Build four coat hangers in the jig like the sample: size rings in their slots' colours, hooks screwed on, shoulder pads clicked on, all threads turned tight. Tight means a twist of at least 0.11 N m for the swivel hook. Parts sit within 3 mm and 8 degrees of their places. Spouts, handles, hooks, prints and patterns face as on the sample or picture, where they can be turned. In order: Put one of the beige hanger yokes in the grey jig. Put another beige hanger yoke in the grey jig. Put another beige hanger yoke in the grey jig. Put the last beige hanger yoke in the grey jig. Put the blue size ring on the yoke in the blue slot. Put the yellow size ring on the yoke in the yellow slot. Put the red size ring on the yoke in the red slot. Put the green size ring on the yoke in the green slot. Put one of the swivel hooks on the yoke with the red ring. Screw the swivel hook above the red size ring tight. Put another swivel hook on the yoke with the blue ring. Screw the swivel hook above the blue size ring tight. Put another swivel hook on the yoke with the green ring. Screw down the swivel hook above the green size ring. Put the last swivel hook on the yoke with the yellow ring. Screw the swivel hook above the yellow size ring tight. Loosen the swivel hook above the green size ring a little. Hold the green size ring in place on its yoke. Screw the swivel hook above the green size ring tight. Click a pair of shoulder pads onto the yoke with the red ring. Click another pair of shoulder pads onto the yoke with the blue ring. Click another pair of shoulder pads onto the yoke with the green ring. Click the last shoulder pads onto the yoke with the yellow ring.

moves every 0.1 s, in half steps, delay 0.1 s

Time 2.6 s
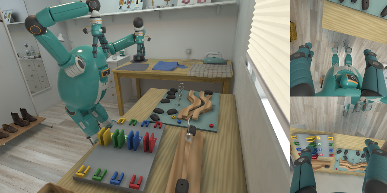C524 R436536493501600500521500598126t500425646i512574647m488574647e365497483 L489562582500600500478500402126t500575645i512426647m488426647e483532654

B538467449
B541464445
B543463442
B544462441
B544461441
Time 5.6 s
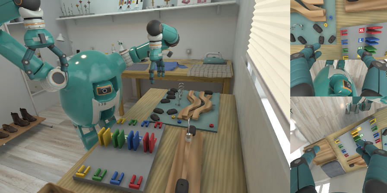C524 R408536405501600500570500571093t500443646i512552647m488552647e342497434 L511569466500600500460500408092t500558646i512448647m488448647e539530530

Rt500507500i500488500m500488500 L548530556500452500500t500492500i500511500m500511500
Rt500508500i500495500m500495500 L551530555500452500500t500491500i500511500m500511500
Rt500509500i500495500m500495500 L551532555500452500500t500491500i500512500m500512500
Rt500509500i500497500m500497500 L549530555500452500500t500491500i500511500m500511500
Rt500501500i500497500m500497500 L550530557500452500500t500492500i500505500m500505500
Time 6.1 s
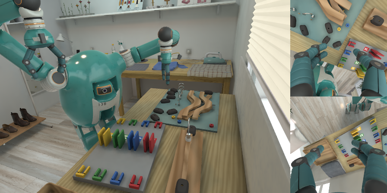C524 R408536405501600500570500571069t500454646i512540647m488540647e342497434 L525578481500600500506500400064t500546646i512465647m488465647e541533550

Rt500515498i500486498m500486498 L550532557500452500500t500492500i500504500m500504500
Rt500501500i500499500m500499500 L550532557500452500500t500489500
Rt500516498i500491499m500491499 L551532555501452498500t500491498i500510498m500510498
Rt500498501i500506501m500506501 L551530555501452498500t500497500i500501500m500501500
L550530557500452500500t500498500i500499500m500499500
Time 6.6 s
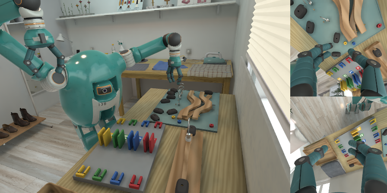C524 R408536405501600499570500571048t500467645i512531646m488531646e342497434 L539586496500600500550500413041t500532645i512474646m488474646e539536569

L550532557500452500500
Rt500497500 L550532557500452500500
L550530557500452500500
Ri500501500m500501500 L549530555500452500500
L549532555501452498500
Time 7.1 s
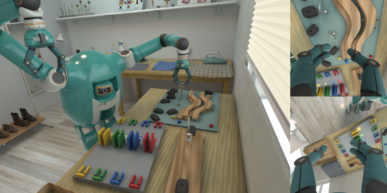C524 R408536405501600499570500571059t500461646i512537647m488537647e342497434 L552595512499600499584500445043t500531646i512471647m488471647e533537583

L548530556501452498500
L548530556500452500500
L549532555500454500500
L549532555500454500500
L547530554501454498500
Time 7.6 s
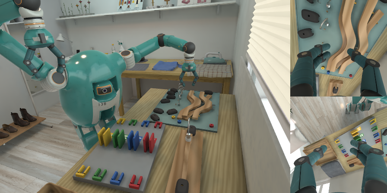C524 R408536406501600499570500571060t500461646i512538647m488538647e342497434 L566604527500600500599500488043t500531646i512471647m488471647e528537590

L542526550501458498500
L535522540500466500500
L524514527500476500500
L515510517501486498500
L508504507501492498500
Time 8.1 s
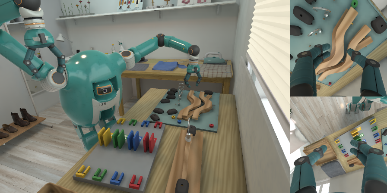C524 R408536405501600499570500571060t500461646i512538647m488538647e342497434 L575610538500600500598500520043t500531646i512471647m488471647e527537593

L501500503500498500500
hold
L500500500
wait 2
R498498499499498497500
R497496497498494495500
R496496494498492495500
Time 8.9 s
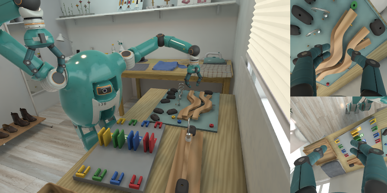C524 R408536405501600499570500572060t500461646i512538647m488538647e341497434 L576610539500600500598500522043t500531646i512471647m488471647e527537593

R496494494497490492500e486510498
R494492493495486491500
R492490493494482489500e478516495
R493488491493480486500e476520495
R494488489491478485500e473524491
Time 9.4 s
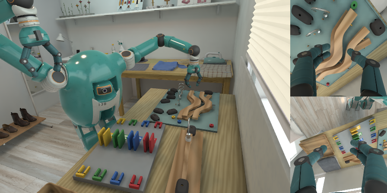C524 R407534404509599496560498580060t500461646i512538647m488538647e336501432 L576610539500600500598500522043t500531646i512471647m488471647e527537593

R494488489491476485500e473528487
R495486487489472485500e473530487
R496486488485470483500e475534483
R498484488483468482500e475536481
R503482488482464482500
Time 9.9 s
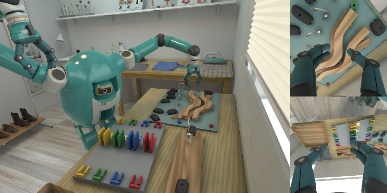C524 R406531400526596490539499592060t500461646i512538647m488538647e329509429 L576610539500600500598500522043t500531646i512471647m488471647e527537593

R506482490479462483500
R508480490476462484500
R512478492475460483500
R516476493472458484500e495538464
R521472496467456484500e503538460
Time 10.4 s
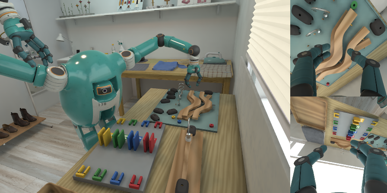C524 R408525397546587484504516599060t500461646i512538647m488538647e324519422 L576610539500600500598500522043t500531646i512471647m488471647e527537593

R526470500466456484500e510534461
R528468505463456485500e514530460
R530460512460454486500e519522460
R533458516458454487500e525516460
R535454521455456488500e530510465
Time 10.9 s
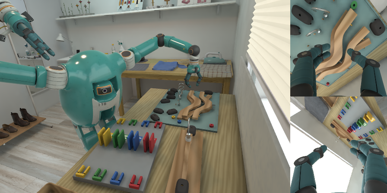C524 R416516398565573481469549581060t500461646i512538647m488538647e327528410 L576610539500600500598500522043t500531646i512471647m488471647e527537593

R539452527453458489500e536504465
R549458529456460491500e548500461
R573482523472464499500e566486456
R598522508499478513500e584480452
R611560498521492524500e597484453
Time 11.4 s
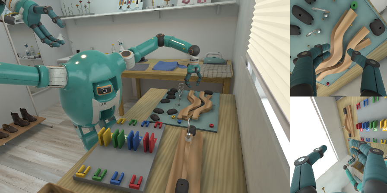C524 R429505404578561483449576540060t500461646i512538647m488538647e340528399 L576610539500600500598500522043t500531646i512471647m488471647e527537593

R611584498530502532500e602490457
R602594505529506534500e602492466
R592596512525508534500e599494476
R584598517521508534500e596500481
R575598522516508535500e596502487
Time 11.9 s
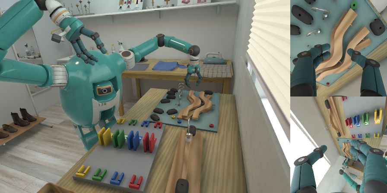C524 R458528406557582500431547555060t500461646i512538647m488538647e368525389 L576610539500600500598500522043t500531646i512471647m488471647e527537593

R565598527512510535500e592506492
R555594529507510531500e587506499
R546588530505508530500e576506503
R537584526501508529500
R530574527498508525500
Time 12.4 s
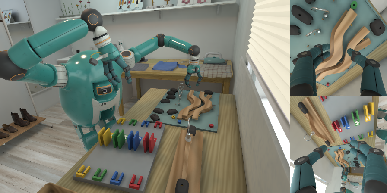C524 R475554413528596506426518564060t500461646i512538647m488538647e392526387 L576610539500600500598500522043t500531646i512471647m488471647e527537593

R524570525500506522500
R519560523499506519500e549510512
R513554521497506518500e542502513
R510544517497504514500
R507536514495502511500
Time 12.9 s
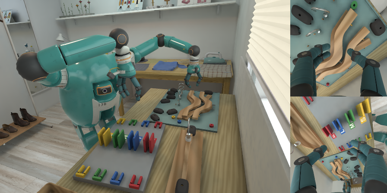C524 R481573419507600503428503569060t500461646i512538647m488538647e408529390 L576610539500600500598500522043t500531646i512471647m488471647e527537593

R504530510496502509500
R503520508498502506500
R503510503
R502504501499500502500
R500500500
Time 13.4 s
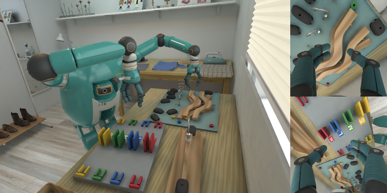C524 R482580422500600500429500571060t500461646i512538647m488538647e414531392 L576610539500600500598500522043t500531646i512471647m488471647e527537593

hold
hold
L500508496
L501520492
L502536484
L502548479
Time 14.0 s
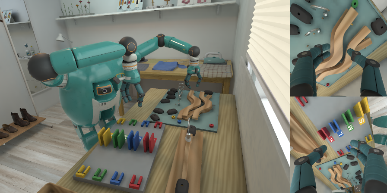C524 R482580422500600500429500571060t500461646i512538647m488538647e414531392 L576612538500600500598500522043t500531646i512471647m488471647e527538592

L501554477
L502554479
L502546486
L500540494t500495500i500504500m500504500
L501530498500500500500i500505500m500505500
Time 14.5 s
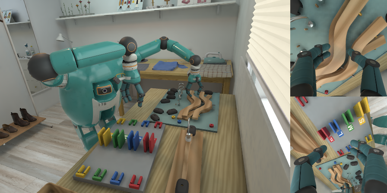C524 R482580422500600500429500571060t500461646i512538647m488538647e414531392 L577626533500600500598500522043t500531646i512471647m488471647e532542587

L502522501t500495500i500505500m500505500e506502490
L504514502t500499500i500505500m500505500
L504506500i500505500m500501500
Lt500485495i500511497m500511497
L503500499t500469487i500521492m500522492
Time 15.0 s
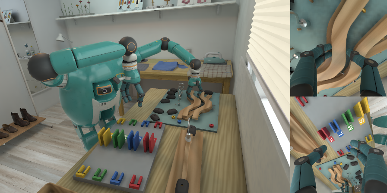C524 R482580422500600500429500571060t500461646i512538647m488538647e414531392 L577631532500600500598500522035t500527646i512476647m488475647e533543585

Lt500460478i500530487m500531487
Li500530487
Lt500462479i500531486m500532486
L500500500
hold
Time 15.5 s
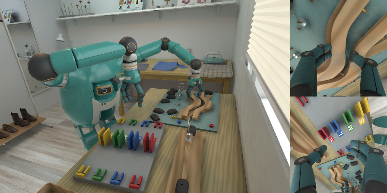C524 R482580422500600500429500571060t500461646i512538647m488538647e414531392 L578631532500600500598500522030t500524645i512477646m488476646e534544585

hold
R503500503500502500500t500508500i500492500m500492500 L500494500
R505498509502504501500t500512500i500488500m500488500 L500484500
R511496515504504502500t500512500i500488500m500488500 L498470499498502499500
R516496519504506502500t500505499i500496499m500496499 L493458495495506496500
R519496527506510502500t500518494i500486496m500486496 L489446489490510494500
R523494533507514503500t500505499i500496499m500496499 L485438485486516492500
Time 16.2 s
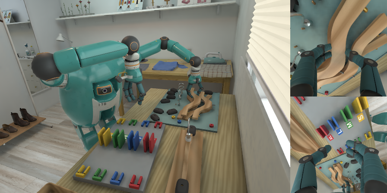C524 R484579425499600502432498573037t500473645i512526647m488526647e417530393 L577625532501600499598499520030t500524644i512477646m488476646e532542587

R531492541509514504500t500517495i500487497m500487497 L482442482485520489500
R536492545510516502500t500494503i500503502m500503502 L479452478481522488500
R537492547510518502500 L477464478479524487500
R538490550511518505500 L477470478479524487500
R538490550511518505500 L477476478479524487500
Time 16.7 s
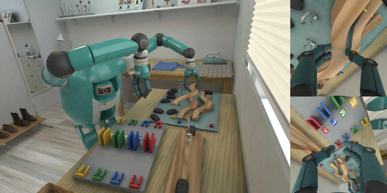C524 R493577436497599511443490582024t500480644i512520646m488520646e427530399 L572611526510598482599490502030t500524644i512477646m488476646e524536595

R538492550511518505500 L477478478479524487500
R538492550511518505500 L474478479479524489500
R538490550511518505500 L475478477477526488500
R538490550510520502500 L477478478477526486500e473500524
R538490550510520502500 L477478478477526486500
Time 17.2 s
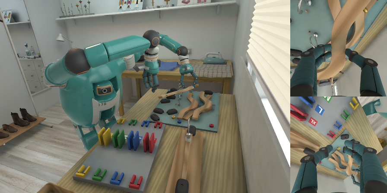C524 R503574450495597522459478588030t500476646i512523647m488523647e438531409 L565605519515590460595476483030t500524644i512477646m488476646e516533602

R537492547511518505500 L476478475477526486500
R539492548511518505500 L477480478479524487500
R538490550511518505500 L477480478479524487500
R538490550511518505500 L476478475477526486500
R538492550511518505500 L478478476477526486500
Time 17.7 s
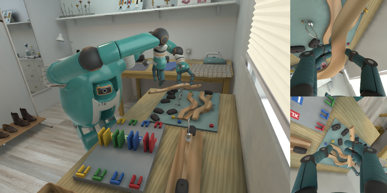C524 R514572464496595532476468592030t500476646i512523647m488523647e447531420 L559599512515578439585458468030t500524644i512477646m488476646e510533607

R536492549510518502500 L478480476479526487500
R537490547510518502500 L478480476479526487500
R536490545511518505500 L476478475479526487500
R532494543509516504500 L477478478478524485500
R528494537507514503500 L477480478480524485500
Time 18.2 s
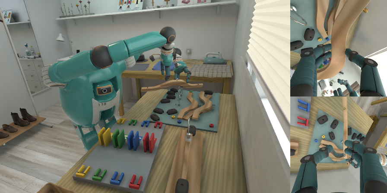C524 R524569478499591542493458590030t500476646i512523647m488523647e454533433 L553592505507562422569440459030t500524644i512477646m488476646e508537610

R523494529506510502500 L480484479483522489500
R517496522504508500500 L484486481484520491500t500463480m500533485e507528503
R511498515504506500500 L488490487490514494500
R507498509 L492492493493508497500
R503500503502502501500
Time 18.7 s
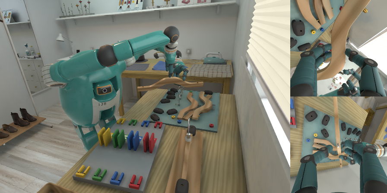C524 R530568486502588547502453588030t500476646i512523647m488523647e457533442 L548588499498549413554427458030t500524644i512477646m488476646e508544611

hold
hold
hold
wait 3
R501508503498498499500
R500516506496498498500
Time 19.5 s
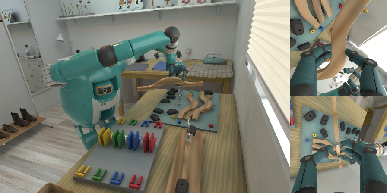C524 R530568486502588548503452588030t500476646i512523647m488523647e458534442 L547587499497547412553426459030t500524644i512477646m488476646e509544611

R500526511496498498500
R501532513497496497500
R500534515
R501530513t500504500i500496500m500496500
R501522509t500505500i500495500m500495500
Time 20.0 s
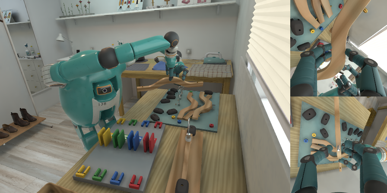C524 R530575489503589545500455589030t500476646i512523647m488523647e458536441 L547587499497547412553426459030t500524644i512477646m488476646e509544611

R501512507t500505500i500495500m500495500 Lt500463481i500532485
Rt500505500i500495500m500495500
R500502500t500505500i500495500m500495500
Rt500505500i500495500m500495500
Rt500505500i500495500m500495500
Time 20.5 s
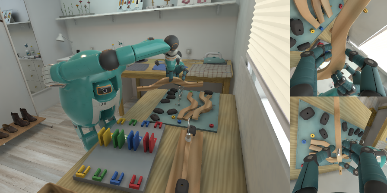C524 R531578491503589545500455589016t500483646i512516647m488516647e459538441 L547587499497547412553426459030t500524644i512477646m488476646e509544611

Rt500501500i500495500m500499500
Rt500514494i500489496m500489496
Rt500528484i500479489m500478489
Rt500537474i500471483m500470483
Rm500471484 L500500500500500500500t500471488i500525490m500526490
Ri500471484m500471484 Lt500490497i500509498m500509498
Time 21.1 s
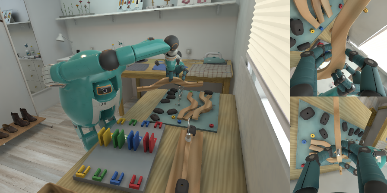C524 R531578491503589545500455589008t500488645i512512646m488512646e459538441 L547587499497547412553426459030t500524644i512477646m488476646e509544611

Rt500535476 Lt500501500i500499500m500499500
Lt500502500i500498500m500498500
Lt500503500i500497500m500497500
Lt500503500i500497500m500497500
Lt500509500i500492499m500492499
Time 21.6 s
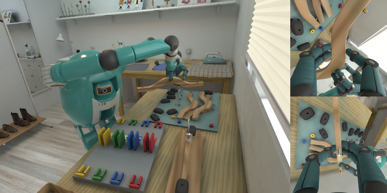C524 R531579491502589545500455589007t500488644i512512646m488512646e459538441 L547587499497547412553426459036t500527645i512474647m488473647e509544611

Lt500507501i500493500m500493500
hold
Lm500498500
L499500502i500499500
L500496506
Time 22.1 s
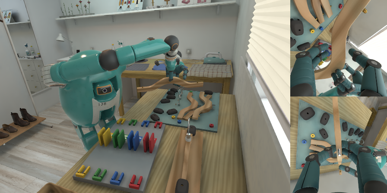C524 R531579491503589545500455589007t500488644i512512646m488512646e459538441 L547587499497547412553426459052t500535646i512467647m488466647e509544611

L501494513
L502490522502500501500
L506488528504498502500
R498500499 L511494531507492505500
R493500497498498499500 L518502529510488506500
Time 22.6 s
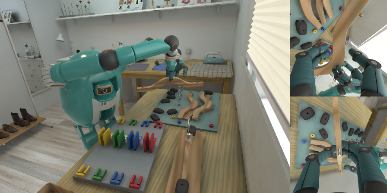C524 R531579491503589545500455589007t500488644i512512646m488512646e459538441 L548585504498549413555428458052t500535646i512466647m488466647e505544614

R484498487496492498500 L526512521514482508500
R471496475496486498500t500535477i500470483m500470484 L531520515517478511500
R452498463495480496500 L532524511520476515500
R437498453493474495500 L535526510523476514500
R430496445491470496500 L536526508523476514500
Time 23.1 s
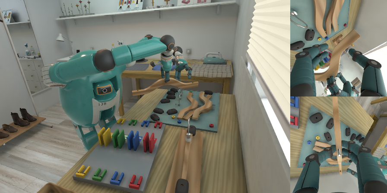C524 R522578484499591542488459590007t500488644i512512646m488512646e455536433 L556590510507562422570441459052t500535646i512466647m488466647e505539612

R424494443491468496500 L536526508521474513500
R424496443492468494500 L535528510521474513500
R423496440490466494500 L535528510523474514500
R423496440489466495500 L537528511522474515500
R425496441491468496500 L537528509522474515500
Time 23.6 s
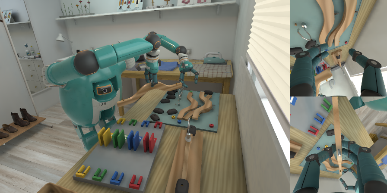C524 R501578468493595531459469586007t500488644i512512646m488512646e443533413 L566598513514579440585459467052t500535646i512466647m488466647e512533606

R425498441491468496500 L537528509523474514500
R422498442489466495500 L537528509523474514500
R422500442489466495500 L537528511523476514500
R422504442489468495500e435490458 L535528510523476514500
R424506443489468495500 L536528508521474513500
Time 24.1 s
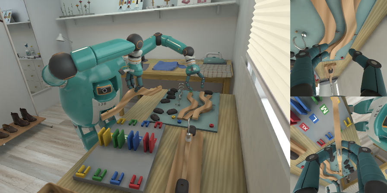C524 R480578451490598519433479571007t500488644i512512646m488512646e427532399 L576607516514591461596477481052t500535646i512466647m488466647e522535597

R424508443491468496500 L536528508521474513500
R425512441491468496500 L537528509521476513500
R424520443491468496500 L537530509523476514500
R427530446489468495500 L537530509523476514500
R432542449491472496500 L536528508521476513500e534518445
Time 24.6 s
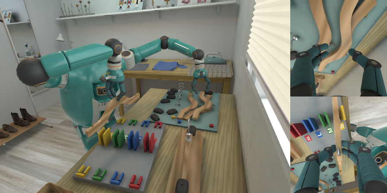C524 R459582435490599506413489549007t500488644i512512646m488512646e407533388 L586615519508598484600492502052t500535646i512466647m488466647e533541585

R441554454493476497500 L531526508520478510500
R451564462493478497500 L527520507516482509500
R461566473494484498500 L519516506512488507500
R473558482496488498500 L511510505507492503500
R481542488498492499500 L506504502504496502500
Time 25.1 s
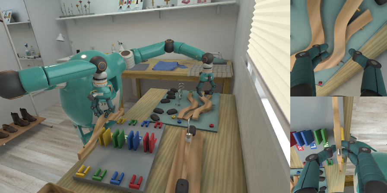C524 R445598425493600498405494531007t500488644i512512646m488512646e389541382 L593620521500600499598500517052t500535646i512466647m488466647e540546572

R490526494
R497512497
hold
R500498500 L500500500
hold
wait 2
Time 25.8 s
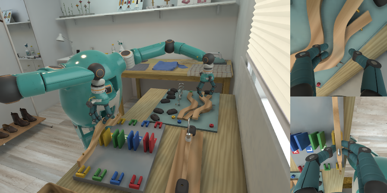C524 R443603423493600497404494528007t500488644i512512646m488512646e385544382 L594621521500600500598500518052t500535646i512466647m488466647e541546571

hold
R500502500498500499500 L500502500
R501504498 L500504500
R503506499497502501500 L502508501
R503506499t500534478i500469482m500469483 L502510501
R501506498498500499500 L502512501
R500508500 L499512502
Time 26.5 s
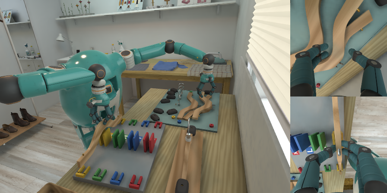C524 R443605423493600496405495529007t500488644i512512646m488512646e386545381 L594622521500600500598500518052t500535646i512466647m488466647e541547571

R500508500 L499512502
R499506502 L502510501
R499508502 L502510501
R501510503 L500510500
R501508503 L498510499
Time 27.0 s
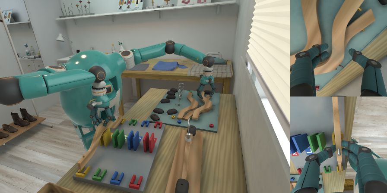C524 R443607423494600495404495529007t500488644i512512646m488512646e387546381 L594625522500600500598500519052t500535646i512466647m488466647e541548570

R500508504 L500510500
R501508503503500499500 L500510500
R501508498504500500500 L500510500
R500508496504500500500e491496501 L500510500
R497508497504500500500e489498500 L500510500
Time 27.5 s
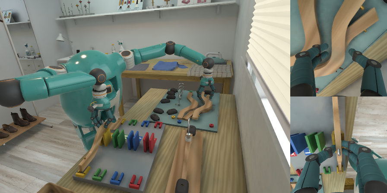C524 R443609423494600497404495529007t500488644i512512646m488512646e387547381 L594628522500600500598500518052t500535646i512466647m488466647e541549570

R499508497503500499500 L500506500
R499508497503500499500 L500504500
R501504498 L500502500
L500502500
R500504500
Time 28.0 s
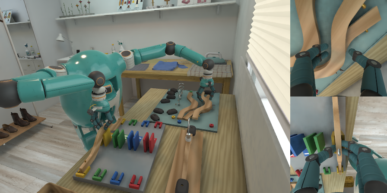C524 R443611422495600500404495529007t500488644i512512646m488512646e384548381 L594630522500600500598500518052t500535646i512466647m488466647e541550570

hold
R500500500
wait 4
Rt500518491i500483492m500484493 L500502500t500495500i500505500m500505500
Rt500499500i500499500m500499500 L498506499499502497500
Rt500499500i500501500m500501500 Lt500494500i500505500m500505500
Rt500498500i500502500m500503500 L499502502500500500500t500494500i500506500m500505500
